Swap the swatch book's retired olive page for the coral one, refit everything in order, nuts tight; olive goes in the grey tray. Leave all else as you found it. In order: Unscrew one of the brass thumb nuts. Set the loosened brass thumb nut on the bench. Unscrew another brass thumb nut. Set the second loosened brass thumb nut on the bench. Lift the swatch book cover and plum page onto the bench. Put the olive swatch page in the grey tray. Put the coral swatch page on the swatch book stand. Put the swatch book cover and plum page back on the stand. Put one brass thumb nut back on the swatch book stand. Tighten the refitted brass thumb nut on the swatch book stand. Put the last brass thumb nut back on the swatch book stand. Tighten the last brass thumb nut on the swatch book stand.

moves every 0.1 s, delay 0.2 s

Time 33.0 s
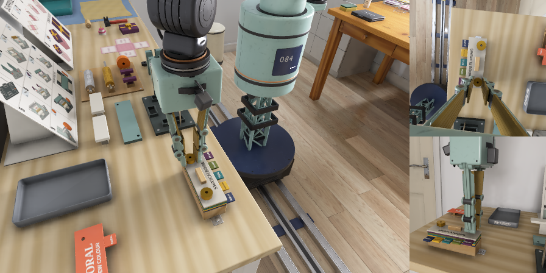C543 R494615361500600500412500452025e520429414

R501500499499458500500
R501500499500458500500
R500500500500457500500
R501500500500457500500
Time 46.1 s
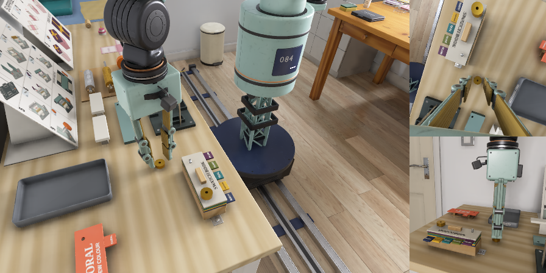C543 R472619368499600500418499442038e506433419

R504475495501519499500
R508486491501529499500
R513496485501534500500
R517500482500536500500
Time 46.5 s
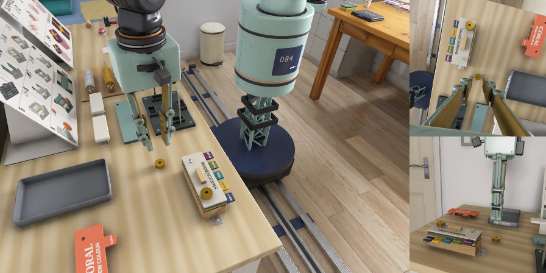C543 R474608366500600499407500464033e510426423

R520501479500536500500
R522501476500536499500
R523500474500536499500
R524500474500536500500
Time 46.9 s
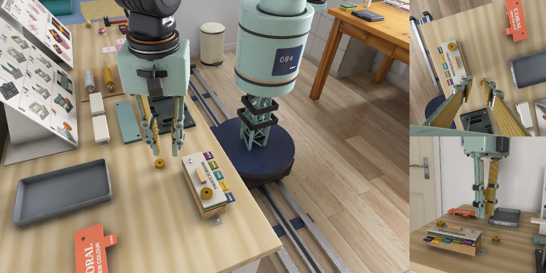C543 R482608358500600500401500516033e516428418

R524500475499536500500
R524500474499536500500
R523500475499536500500
R523501475499536499500
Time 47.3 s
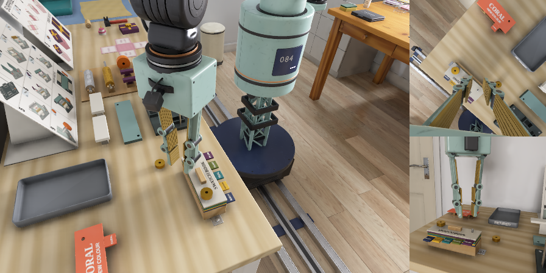C543 R492608348499600501422499563033e523430412

R522501477499536499500
R519500480499536499500
R515501484499535500500
R510503489499532500500
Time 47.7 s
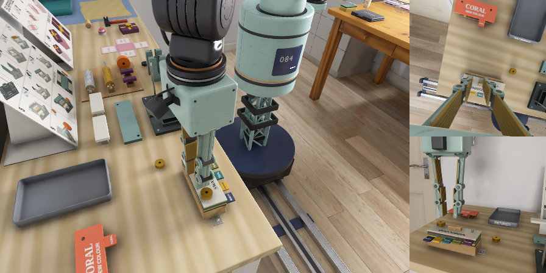C543 R501608338500600501464499593033e529432407

R505506493499524500500
R503506496499514499500
R501504499499506499500
R500502500
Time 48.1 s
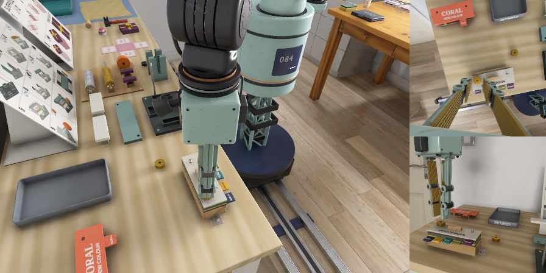C543 R504610335500600501499499600033e531434405

hold
hold
R500504500
R500508500
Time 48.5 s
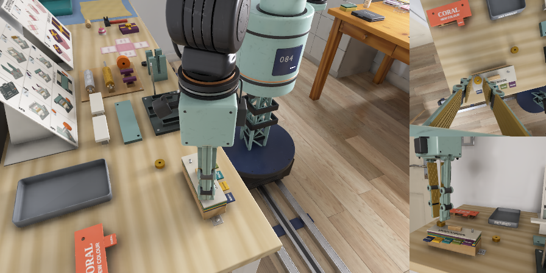C543 R504610335500600500501500600033e530435405

R500512500
R500512500
R500509500
R500505500
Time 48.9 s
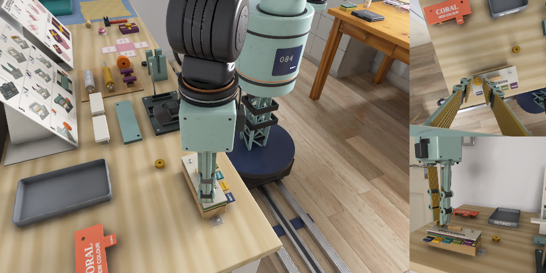C543 R504614335500600500501500600033e530437403

hold
R500500500500500501483
hold
R501500500500500500500
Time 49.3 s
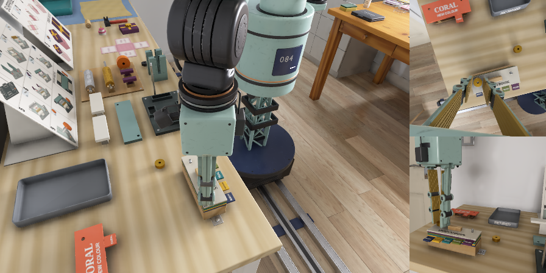C543 R504616335500600500501500600032e530438403

hold
R500500500
hold
hold
R500500500500483500500
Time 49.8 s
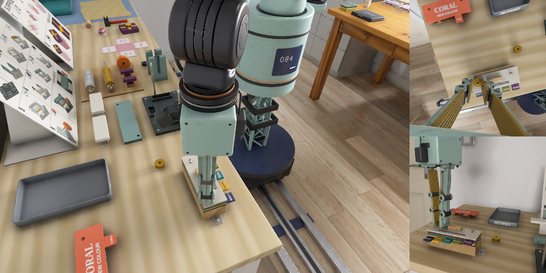C543 R504616335500600500501500600025e530438403

R500500500500466500500
R500500500500458500500
R500500500500458500500
R500500500500458500500
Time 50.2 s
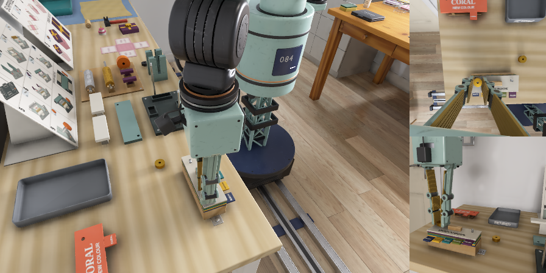C543 R504616335500600500463500593025e530438403

R500500500500458500500
R500500500500458500500
R500500500500458500500
R500500500500458500500
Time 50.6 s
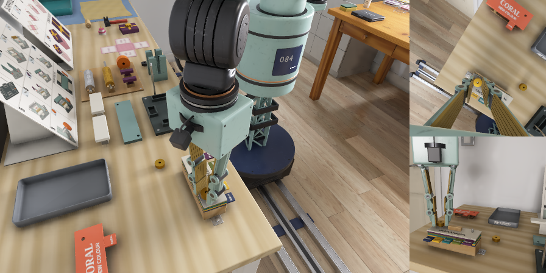C543 R504616335500600500417500555025e530438403

R500500500500458500500
R500500500500458500500
R500500500500458500500
R500500500500458500500
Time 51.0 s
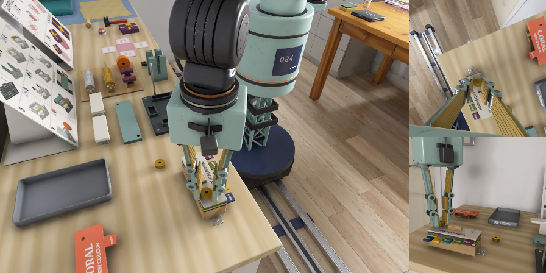C543 R504616335500600500400500498025e530438403

R500500500500458500500
R500500500500458500500
R500500500500458500500
R499500500500458500500
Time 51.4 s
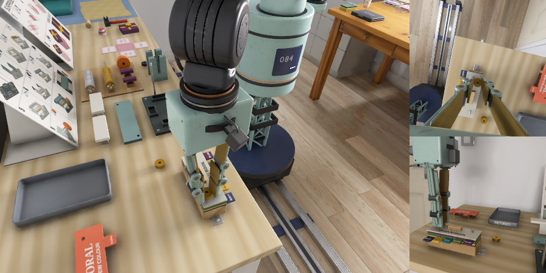C543 R504616335500600500419500441025e530438403

R499500500500458500500
R499500500500458500500
R499500500500459500500
R499500500500458500500
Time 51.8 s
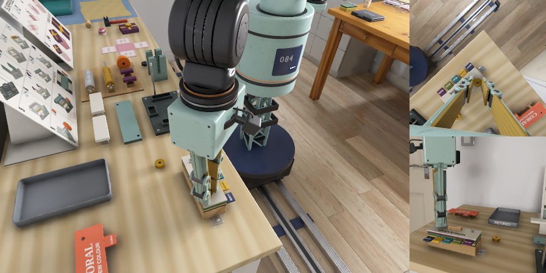C543 R505616335500600500468500405025e530438403

R499500500500458500500
R499500500500458500500
R499500500500458500500
R499500500500458500500
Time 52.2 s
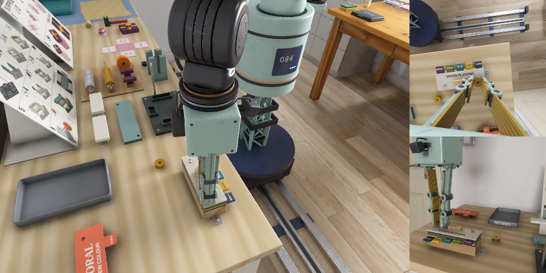C543 R505616335500600500527500404025e530438403

R499500499500458500500
R499500499500459500510
R499500499500470500508
hold
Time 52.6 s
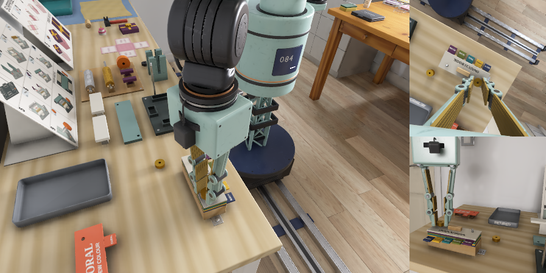C543 R504616335501600500577500436025e529438403

hold
R500500500500500500500
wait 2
R500496500500509500500
R501493500500518500500
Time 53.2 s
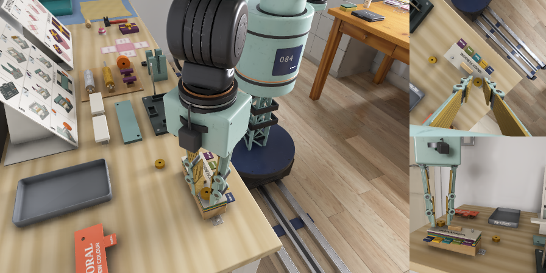C543 R504616335500600500585500447033e529438403

R501493501500530500500
R500497500500538500500
R499500500500542500500
R500500500500543500500
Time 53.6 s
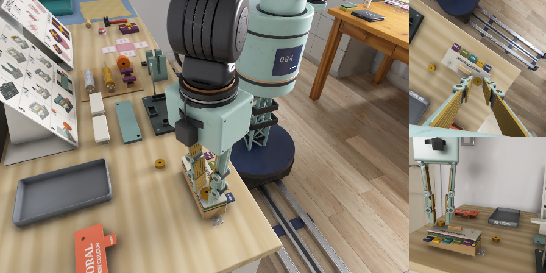C543 R505613335500600500564500423033e530436404

R500500500500543501500
R500500500500542501500
R500500500500542500500
R500500500500543500500
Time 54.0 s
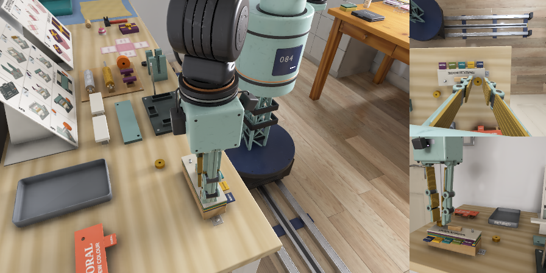C543 R504613335500600500508500400033e530436404

R500500500500543500500
R501500500500543500500
R500500500500543500500
R500500500500543500500
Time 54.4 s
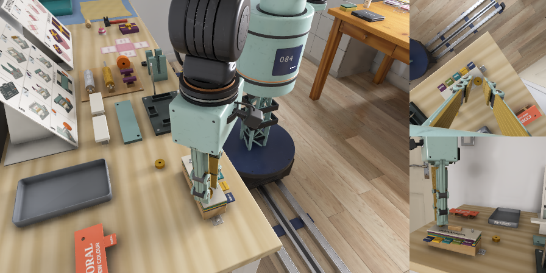C543 R504614335500600500448500414033e530436404

R500500500500542500500
R500500500500542500500
R500500500500542500500
R500500500500543500500
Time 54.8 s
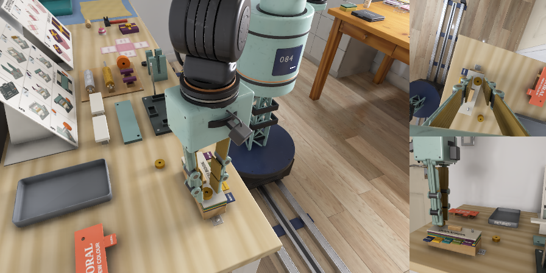C543 R504614335500600500408500460033e530436404

R500500500500543500500
R500500500500543500500
R500500499500543500500
R500500500500543500500
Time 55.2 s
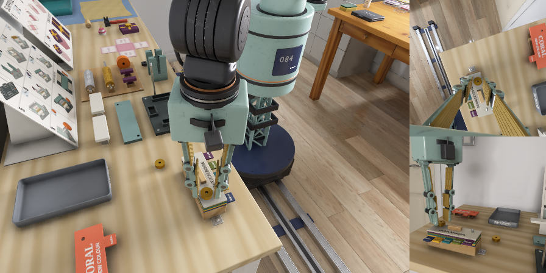C543 R504613335500600500402500521033e530436404

R500500500500543500500
R500500500500542500500
R500500500500542500500
R500500500500543500500
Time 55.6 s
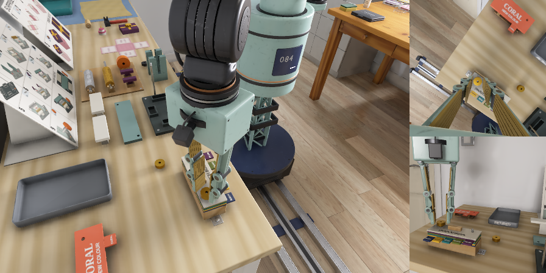C543 R504613335500600500433500574033e530436404

R500500500500543500500
R500500500500543500500
R500500500500542500500
R500500500500543500500
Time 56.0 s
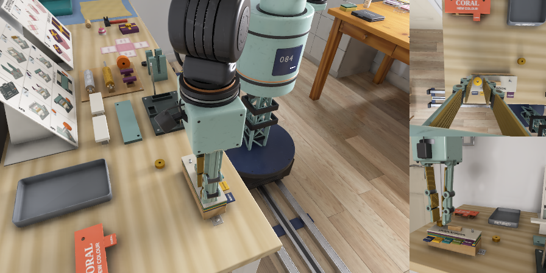C543 R504614335500600500488500599033e530436404

R500500500500543500500
R500500500500543500500
R500500500500542500500
R500500500500542500500
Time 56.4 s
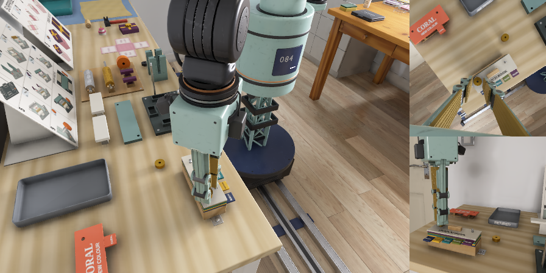C543 R504614335500600501548499588033e530437404

R500500500500542500500
R500502500500539501500
R500506500500530501500
R501507500500519500500
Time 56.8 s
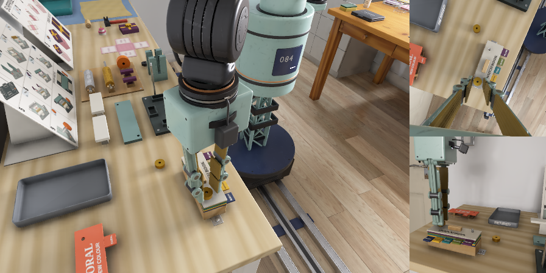C543 R504614335500600500590499544033e530437403

R500504500500509500500
R500501500
hold
R500501500500499500483
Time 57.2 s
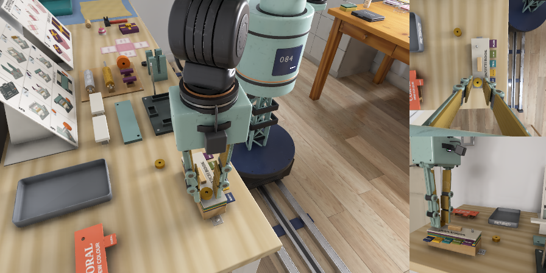C543 R504615335500600501598500521033e530438403

R500500500
hold
hold
hold
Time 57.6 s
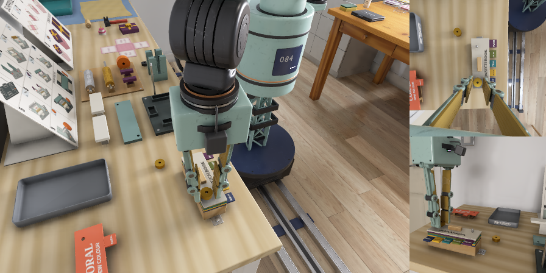C543 R504616335500600500598500522025e530438403

hold
R500500500500493500500
R500500500500477500500
R500500500500463500500
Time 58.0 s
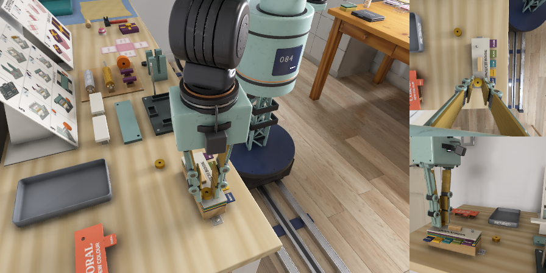C543 R504616335500600500597500525025e530438403

R500500500500458500500
R500500500500457500500
R500500500500457500500
R500500500500458500500
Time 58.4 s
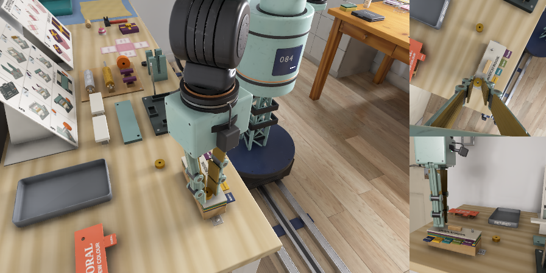C543 R504616335500600500568500573025e530438403

R500500500500458500500
R500500500500457500500
R500500500500457500500
R500500500500458500500
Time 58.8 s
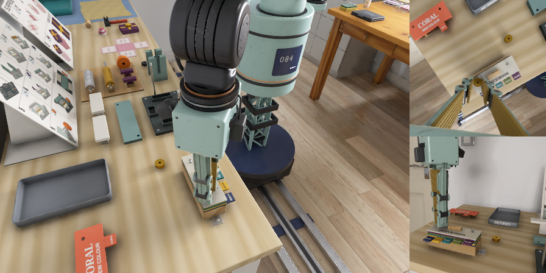C543 R504616335500600500513500599025e530438403

R500500500500458500500
R500500500500458500500
R500500500500457500500
R500500500500457500500
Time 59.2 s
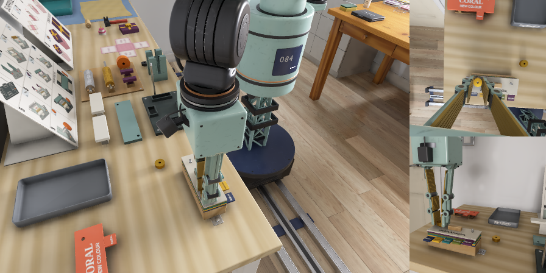C543 R504616335500600500454500589025e530438403

R500500500500457500500
R500500500500458500500
R500500500500457500500
R500500500500457500500
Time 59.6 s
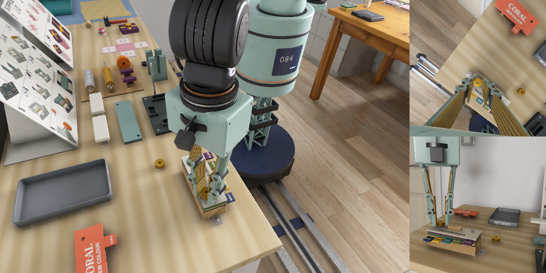C543 R504616335500600500411500546025e530437403

R500500500500458500500
R500500500500458500500
R500500500500458500500
R500500500500457500500
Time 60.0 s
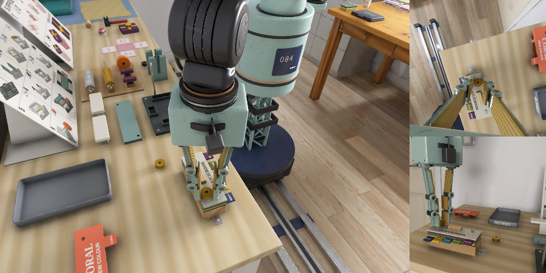C543 R504616335500600500401500486025e530437403

R500500500500457500500
R500500500500458501500
R500500500500458501500
R500500500500457500500
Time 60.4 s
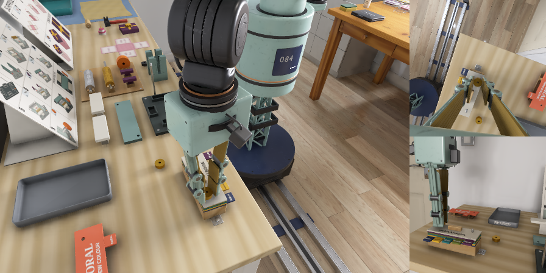C543 R504616335500600500427500432025e530438403

R500500500500457500500
R500500500500458500500
R500500500500457500500
R500500500500458500500
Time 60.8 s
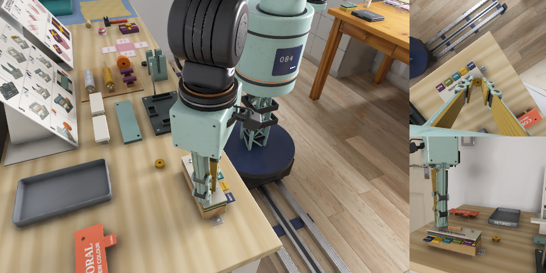C543 R504615335500600500480500402025e530438403

R500500500500458500500
R500500500500458500500
R500500500500457500500
R500500500500457500500
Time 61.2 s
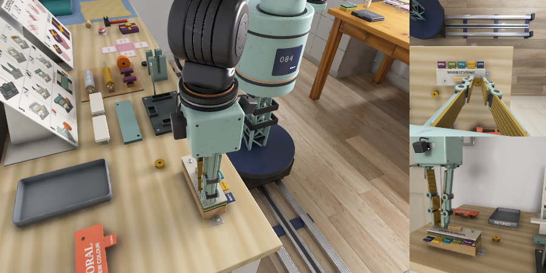C543 R504615335500600500540500408025e530438403

R500500500500458500510
R500500500500470500508
R500500500500486500500
hold
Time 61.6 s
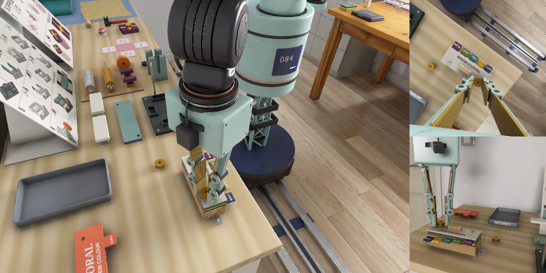C543 R504615335500600500583500444035e530438403

hold
hold
R500496500500509500500
R500493500500518500500
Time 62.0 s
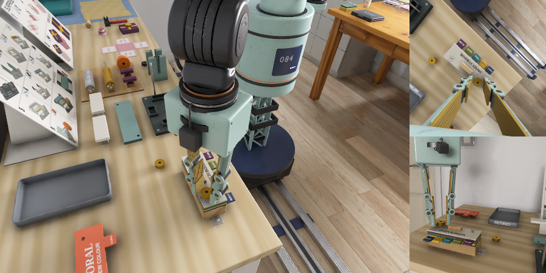C543 R504615335500600500584500446033e530438403

R500494500500530500500
R500498500500538500500
R500500500500542500500
R500499500500542500500
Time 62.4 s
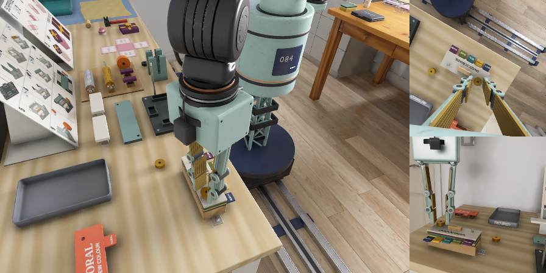C543 R504614335500600500557500418033e530436404

R500500500500543500500
R500500500500543500500
R500500500500543500500
R500500499500543500500
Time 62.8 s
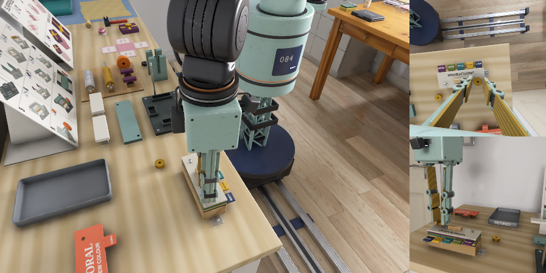C543 R504614335500600500499500400033e530436404

R500500500500543500500
R500500500500542500500
R500499500500542500500
R500500500500542500500
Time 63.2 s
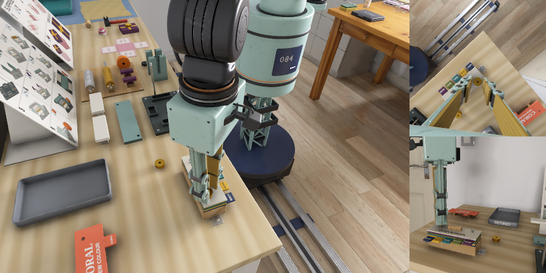C543 R504613335500600500441500419033e530436404

R500500500500543500500
R500500500500543500500
R500500500500543500500
R500500500500543500500
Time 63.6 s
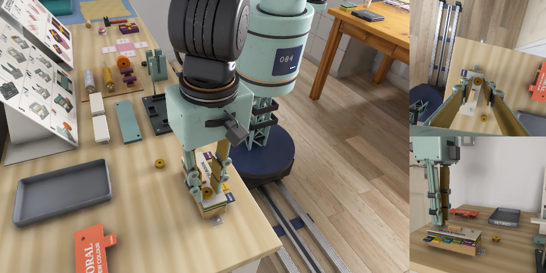C543 R504613335500600500405500468033e530436404

R500500500500543500500
R500500500500542500500
R501500500500542500500
R500500500500543500500
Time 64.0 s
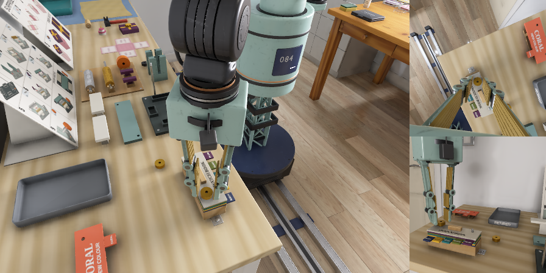C543 R504613335500600500404500529033e530436404

R500500500500543500500
R500500500500543500500
R500500500500542499500
R500500500500542500500
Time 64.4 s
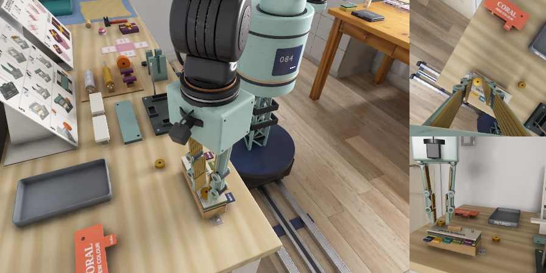C543 R504613335500600500439500580033e530436404

R500500500500543500500
R501500500500543500500
R499500500500543500500
R499500500500543500500
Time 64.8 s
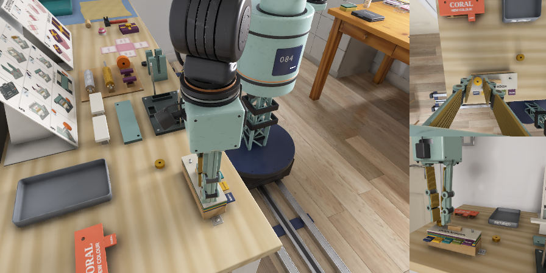C543 R505613335500600500496500600033e530436404

R500500500500543500500
R500500500500542500500
R500500500500542500500
R500500500500543500500
